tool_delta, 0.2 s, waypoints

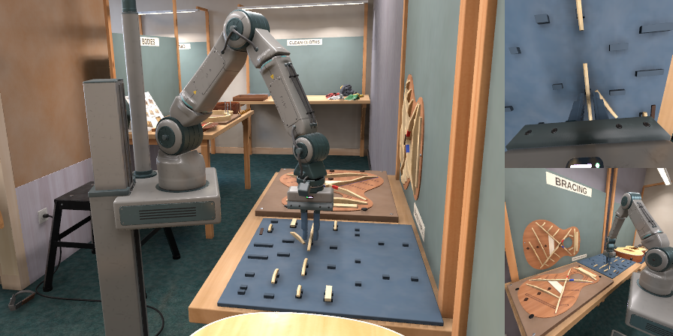R 135 449 1101, 0 100 0, -98 0 21, 16. Base. Camera 482, -1 24 97, 100 3 0

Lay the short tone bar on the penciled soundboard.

R500500502
